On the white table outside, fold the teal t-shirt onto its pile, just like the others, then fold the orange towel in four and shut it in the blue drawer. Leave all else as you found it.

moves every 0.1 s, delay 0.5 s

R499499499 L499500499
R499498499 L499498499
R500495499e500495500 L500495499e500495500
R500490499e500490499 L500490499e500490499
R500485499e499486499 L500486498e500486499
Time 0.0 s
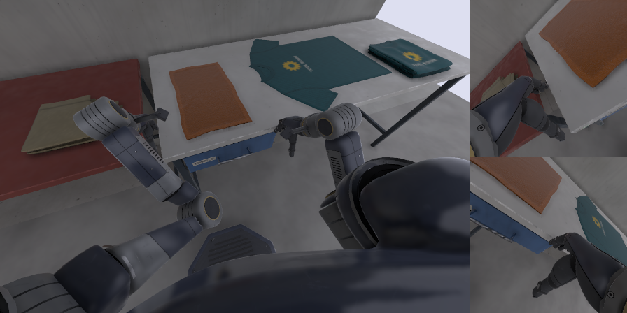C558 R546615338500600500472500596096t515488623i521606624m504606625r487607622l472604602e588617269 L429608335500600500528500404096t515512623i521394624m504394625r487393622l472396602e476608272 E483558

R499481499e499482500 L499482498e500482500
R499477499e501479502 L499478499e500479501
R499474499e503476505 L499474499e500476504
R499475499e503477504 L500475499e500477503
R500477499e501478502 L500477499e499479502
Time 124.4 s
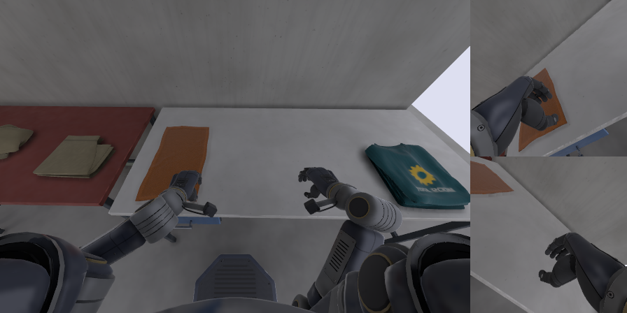C552 R562624313498598520489480597037t515521624i521573625m504573626r488573621l472575609e548631227 L466624311502598521494521402037t515479625i521428625m504427625r487427622l472425609e400613249 E500552

B501549501
B501546500
B502542500
B501539500
B501536500
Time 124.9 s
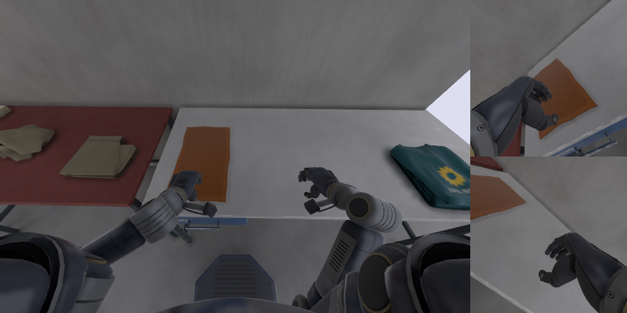C552 R562624313498598520489480597037t515521624i521573625m504573626r488573621l472575609e547631226 L466624311502598521494521402037t515479625i521428625m504427625r487427622l472425609e400613249 E500552

B501532500
B501528501
B500525501
B500521500
B501517500
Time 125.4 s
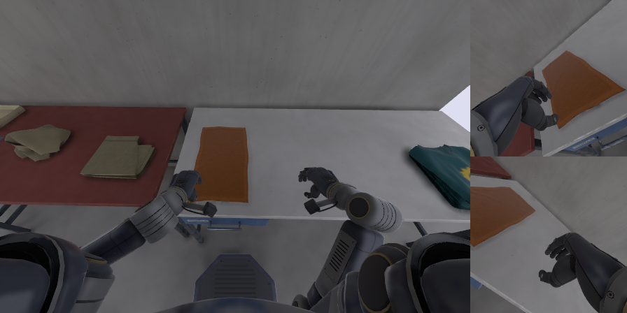C552 R562624313498598520489480597037t515521624i521573625m504573626r488573621l472575609e547631226 L466624311502598521494521402037t515479625i521428625m504427625r487427622l472425609e399613249 E500552

B501513500
B500509500
B500505500
hold
hold
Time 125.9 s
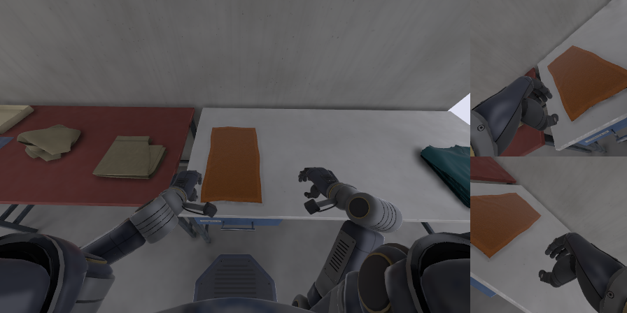C552 R562624313498598520489480597037t515521624i521573625m504573626r488573621l472575609e546631227 L467624311502598521494521402037t515479625i521428625m504427625r487427622l472425609e398613249 E500552

hold
hold
hold
R493505511499500500500t500496500i500503500m500503500r500503500l500504500 L501505512499501500500t500503500i500497500m500497500r500497500l500496500
R488510524498500500500t500488500i500511500m500512500r500512500l500512500 L503510525498501500500t500511500i500488500m500488500r500488500l500489500
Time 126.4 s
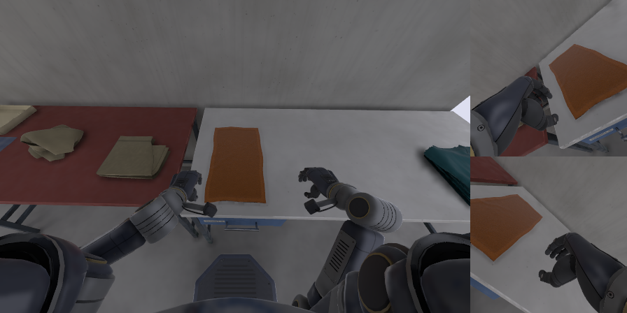C552 R562624313498598520489480597037t515521624i521573625m504573626r488573621l472575609e545631227 L467624311502598521494521402037t515479625i521428625m504427625r487427622l472425609e397613249 E500552

R486512529497500500500t500484500i500515500m500515500r500515500l500515500 L505512531497501500500t500516500i500484500m500484500r500485500l501486500
R486512530498500499500r500512500 L505511531497501500500r500488500
R486511529498500499500 L504511530498501501500
R486510527498500500500l500501500 L504511529498502501500l500498499
R486511527498500500500 L504511529498501500500
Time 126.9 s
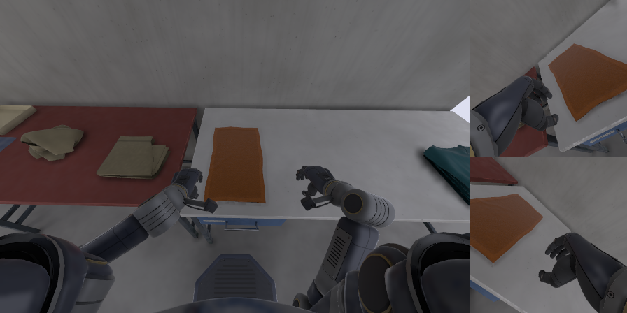C552 R560626317498598519489481598041t515519624i521575625m504575626r488575622l472577609e546631228 L467626315502598520493520402040t515481625i521426625m504426625r487425622l472423609e398613250 E500552

R485512528498500500500 L504511529498501500500e504496521
R486512528498500500500 L504511530498501500500l500501500e503493522
R486511528498500500500 L504511530498501500500l500502501e504493522
R485511528498500500500 L504511529498501500500e505493522
R486511527498500499500 L504511529498501500500e505493522
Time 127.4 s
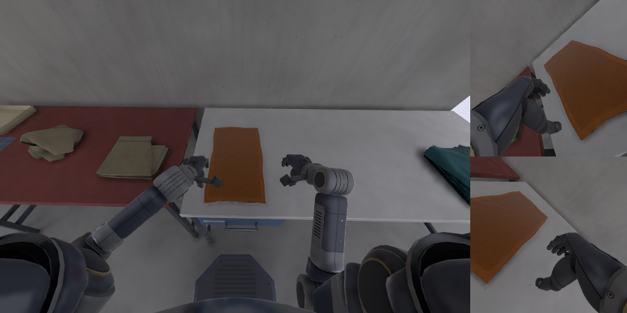C552 R551634335498599513489487598069t515505624i521588625m504588626r488589622l472591609e554633241 L469634334501599513491513401070t515496624i521411625m504411625r487411622l473410609e404616261 E500552

R486511527498500499500 L504511530499502500500l500498499e506491522
R485511528498500500500 L504511530498502501500l500498499
R486511528498500500500 L503511529498501501500
R486511528498500500500 L504512529498501500500l500499500
R486511528498500500500 L504512529498501500500
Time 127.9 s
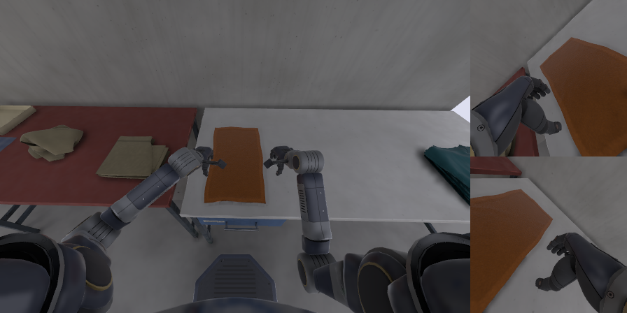C552 R544640349499600508489492599069t515505624i521588625m504588626r488589622l472591609e557632252 L471640348501600508489508401070t515496624i521411625m504411625r487411622l473411609e406613271 E500552

R486511528498500500500 L504511530498501500500
R486511528498499500500 L504510530498501500500e513487522
R487511525 L503511527499501500500e513487520
R492512514500500500500 L502511516
R497512503 L501512503500500500500
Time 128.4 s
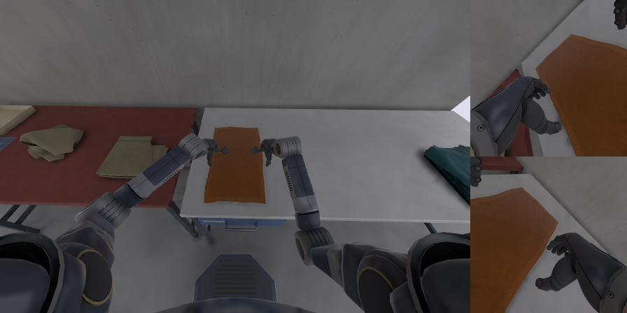C552 R536647365500600503489497599069t515505624i521588625m504588626r488589622l472591609e558628267 L474647365500600503486503401070t515496624i521411625m504411625r487411622l472408608e411608284 E500552

R500512498 L500513498
R501512498 L500513498
R501513499 L500513499
R501513500 L500513499
R500513499 L500513499
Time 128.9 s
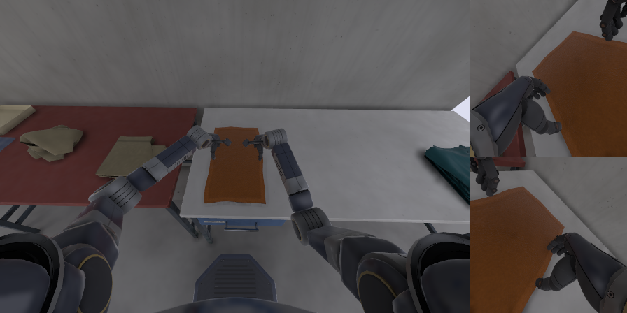C552 R530654377500600500488500599069t515505624i521589625m504588626r488589622l472591609e556622278 L475653378500600500484500401070t515496624i521411625m504411625r487411622l472409608e417603293 E500552

R500511499 L500511498
R500507498 L500506498
hold
hold
hold
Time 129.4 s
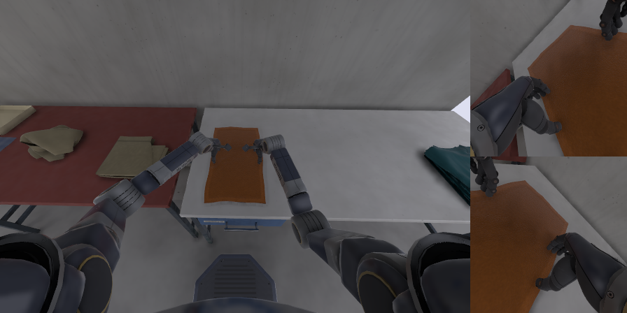C552 R530661377500600500488500599069t515505624i521589625m504588626r488589622l472591609e556623277 L475661378500600500484500401070t515496624i521411625m504411625r487411622l472409608e419605292 E500552

R500501501 L501501500
R500503502 L501503501
R500504501 L500504502
R500503501 L500504502
R500502500
Rm500501500
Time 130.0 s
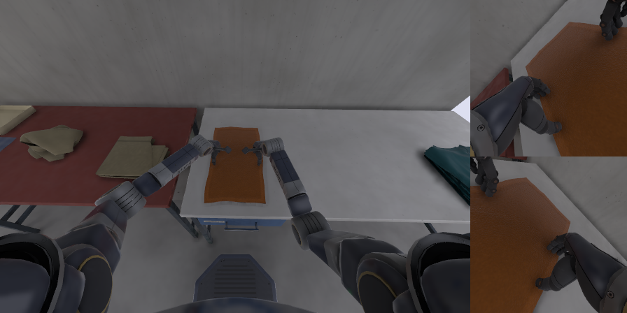C552 R530664377500600500488500599069t515505624i521588625m504588626r488589622l472591609e556624276 L475664378500600500484500401070t515496624i521411625m504411625r487411622l472409608e420606291 E500552

hold
hold
L500501499
R501501499 Lt501499500m499499500
Rm501501500 L500502499
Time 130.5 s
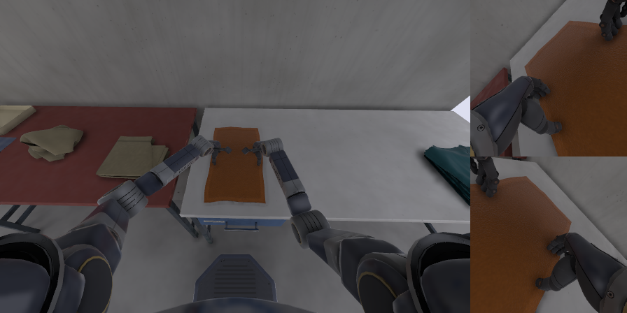C552 R530666378500600501488499599069t515504624i521589625m504588626r488589622l472591609e555623277 L475666380500600500484500401070t515496624i521411625m504411625r487411622l472409608e421606292 E500552

R500502500 Li501500500
Rt499500500
hold
Ri501501500m500502500 L500502499
Li500499501
Rt500505500i500496500m500496500r500496500l501496501 Lt500495500i500505501m500504501r500504500l500504501
Rt500506500i500495500r500495500l501495501 Li500505500m500505500r500505500
Ri500495500m500495500r500495500l500495500 Lt500495500i500502499r500505500l500505500
Rt500505500i500495500m500495500r500495500l500496500 Lt500495500i500503500m500505500r500505500l500504500
Rt500505500i500495500m500495500r500495500l500497500 Lt500495500i500505500m500505500r500505500l500504500
Rt500505500i500495500m500495500r500495500l500496500 Lt500495500m500505500r500505500l500505500
Rt500505500i500495500m499495500r500495500 Lt500495500i500505500m500505500r500505500
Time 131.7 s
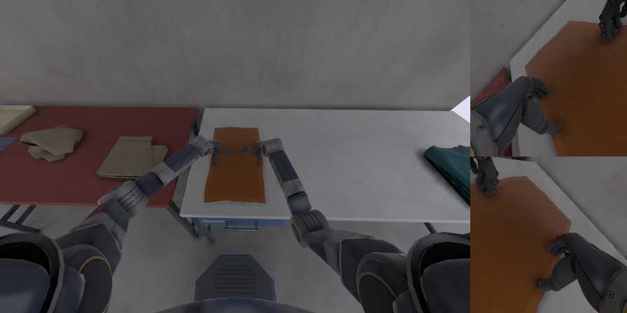C552 R530666379500600501488499599069t515505624i521588625m504589625r488589622l472590609e555623278 L475666380500600500484500401069t515495624i521412626m504411625r487412622l472410609e421607293 E500552

Rt500505500i500495500m499496500r500495500l500497500 Lt500495500i500505500m500505500r500505500l500504500
Ri500495500m500496500r500495500l500496500 Li500505500m500505500r500505500l500504500
Rt500505500i500495500m500496500r500495500 Lt500496500i500505500m500505500r500505500l500504500
Ri500495500m500496500r500495500l500496500 Lt500496500i500505500m500504500r500505500l500504500
Rt500505500i500495500m500496500r500495500l500496500 Lt500495500i500505500m500504500r500505500l500504500
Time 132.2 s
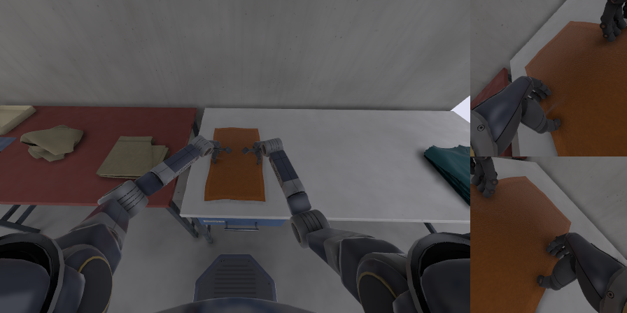C552 R530666379500600501488499599055t515511624i521581625m505581625r488580622l473582610e555623278 L475666380500600500484500401056t515489624i521418625m504419625r487420622l473418609e421606292 E500552

Rt500504500i500495500m500496501r500495500l500496500 Lt500495500i500505500m500504500r500505500l500505500
Rt500504500i500495500m500496501r500495500l500496500 Lt500495500i500506500m500504500r500505500l500505500
Rt500504500i500495500m500496500r500495500l500496500 Lt500495500i500506500m500504501r500506500l500505500
Rt500505500i500494500m500495500r500495500l500496500 Lt500495500i500506500m500504501r500506500l500505500
R501502498i500494500m500495500r500495500l500495500 Lt500495500i500506500m500505500r500506500l500505500
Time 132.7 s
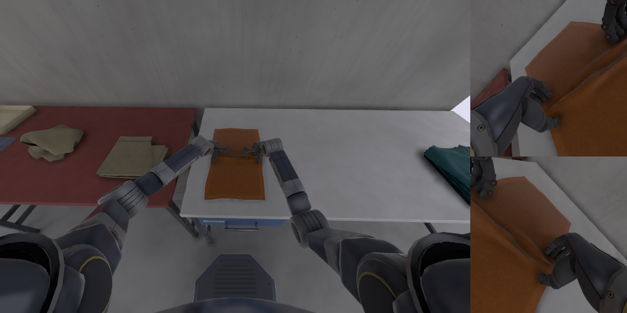C552 R529666379500600501488499599044t515516624i521575625m504575625r488572622l473577609e555623278 L475666380500600500484500401045t515484624i521425626m504425625r487428622l472424609e421607292 E500552

Rt500505500i500494500m500495500r500495500l500495500 Lt500495500i499506500m500505500r500506500l500505500
Rt500505500i499494500m500495500r500495500l500494500 Lt500494500i499507500m500505500r500506500l500506500
Rt501505500i499493499m500495500r500495500l500494500 Lt500494500i500507500m500505500r500506500l500506500
Rt500506500i500493499m500495500r500495500l500494500 Lt500494500i500508500m500506500r500506500l500506500
Rt500506500i500493499m500495500r500495500l500494500 Lt500493500i500508499m500506500r500506500l500506500
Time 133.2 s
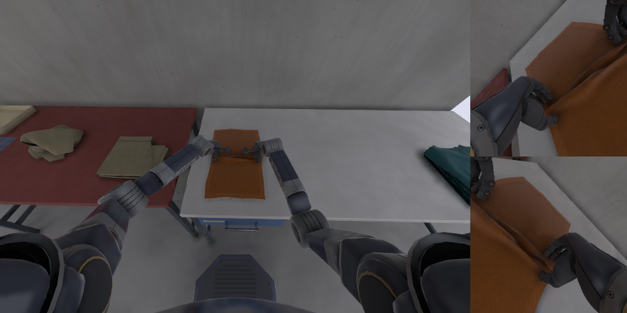C552 R529666379500600501488499599032t515521624i521568626m504568625r488565622l472570609e555623278 L475666380500600500484500401032t515478624i522432626m504431625r487436622l472432609e421606293 E500552

Rt500506500m500495500r500494500l500494500 Lt500493500i500509499m500506500r500506500l500506500
Rt500507500i500494500m500495500r500494500l500494500 Lt500493499i500509498m500506499r500506499l501506500
Rt500508500i500494500m500495500r500494500l501494500 Lt500493500i500508499m500505500l501506500
Rt500503499i500493499m499495500r500495499l501494500 Lt500492499i499508498m500505500
Ri499491498m499494500 Lt500497499i499502499m500505500
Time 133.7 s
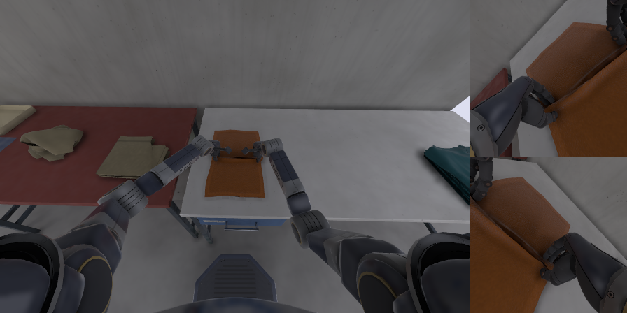C552 R529666378500600501488499599019t515526625i521560626m504561625r488557622l472561610e555623278 L476665380500600500484500401019t515473625i521440627m504438626r487446622l472441609e421606293 E500552

Ri499496499m500494500 Lm500506499
Rm500493499r500499500 Lm500506499
Rt502514497i499493497m501497498 Lt500486497i499507498m500502499
Rt503530490i498484494m501494496 Lt502471489i498516494m500506496
Rt506543481i498477489m501491494 Lt505458479i498523489m501509493
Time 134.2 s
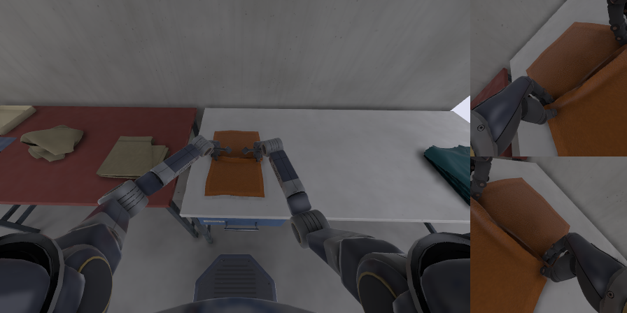C552 R529665379500600501488499599011t515529626i522555627m504555626r488549622l472552610e555623278 L475665380500600500484500401006t515468626i522447626m504446626r487453621l473450610e421606293 E500552

Rt507545477i498474487m501489493 Lt506455475i498525487m501511493
Ri499473487m501488493 Lt506456476
Rm500487493
Rt506543478
Rt506544477
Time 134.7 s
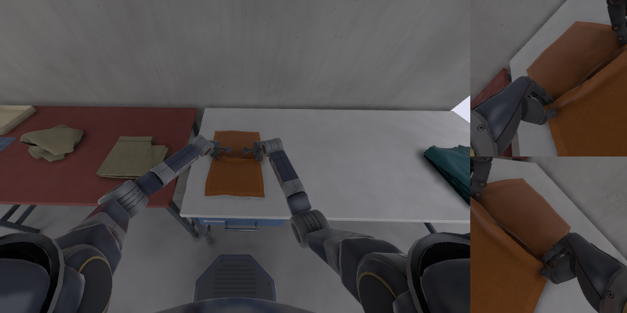C552 R529666378500600501488499599007t514530625i520553626m504551626r488547622l473550610e555623278 L476666380500600500484500401003t515467625i520448626m504449626r487453621l473451609e421606293 E500552

Rm499486493
hold
Ri496473486m501485492
Rt507545477m504486493
hold
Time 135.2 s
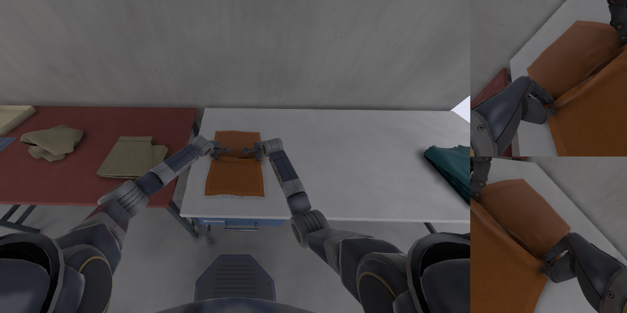C552 R529666379500600501488499599005t515532624i522552626m506552626r487547622l473550610e555623278 L475666380500600500484500401001t516465625i522447626m505450624r487453621l473451609e421606293 E500552

hold
Rm502485492
hold
hold
hold
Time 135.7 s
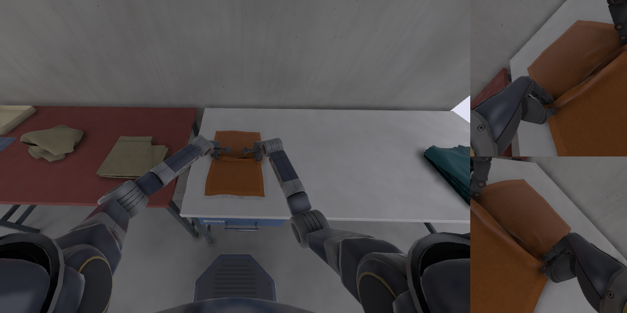C552 R529666379500600501488499599004t515532625i522552626m503551626r487547622l473550610e555623278 L475666380500600500484500401001t516465625i522447626m505450624r487453621l473451609e421606293 E500552

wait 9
R501499499 L499498499
R501494499 L499493499
R501490499 L499490499
R501488499 L499488499
R501487499 L499487499e496494504
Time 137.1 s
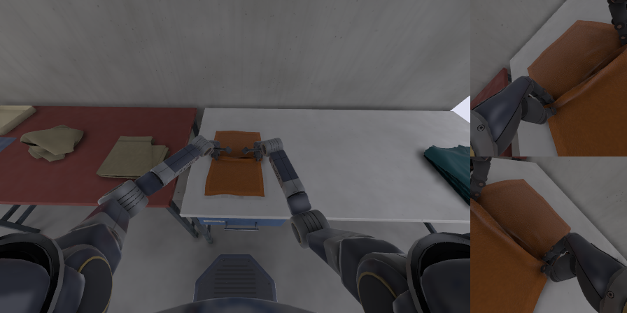C552 R530665379500600501488499599004t515533625i522552626m505551626r487547622l473550610e555623278 L475666380500600500484500401001t516465625i522447626m505450624r487453621l473451609e421606293 E500552

R501488499 L500487499e496493505
R500488500 L500489499
R500488499 L500488499
R500483498501500500500 L500483499502500500500
R501478498503500500500 L500478498503500500500
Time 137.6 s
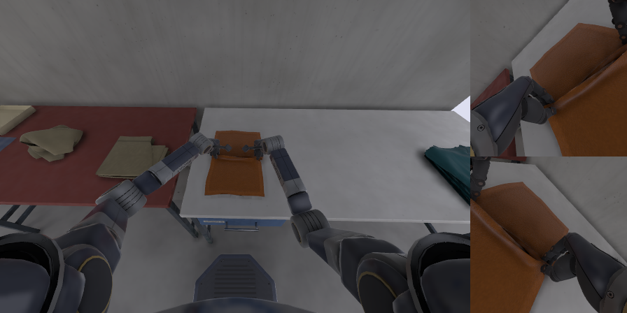C552 R530661378500600500488500599004t515533625i522552626m505552627r487547622l473550610e555623277 L475661379500600500484500401001t516465625i522447626m505450624r487453621l473451609e420606292 E500552

R501475498504500500500 L499475497504500499500
R501476497504500501500 L499475497504500499500
R501476497504500501500 L500476497503500500500
R501476498504500500500 L500476498504500500500e494493502
R501475498504500500500 L500476499504500499500
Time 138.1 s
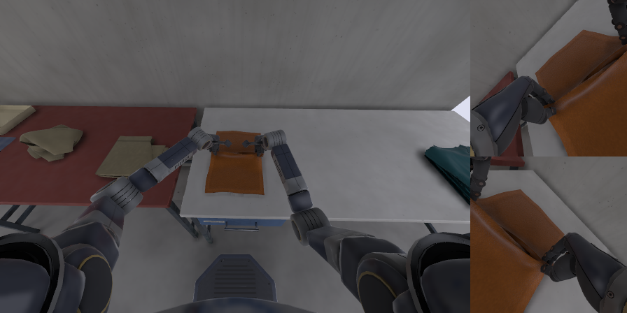C552 R530653378500600502488498599004t515533625i522552626m505552627r487547622l473549610e556622278 L475653379500600502484502401001t516465625i522447626m505450624r487453621l473451609e418603293 E500552

R500475498503500501500 L500476498503500499500
R500476498503500501500 L500476497503500500500
R500476498504500500500 L500475498504500500500
R501475498504500500500 L500475498504500499500
R500475498504500500500m500483491 L500476497504501499500
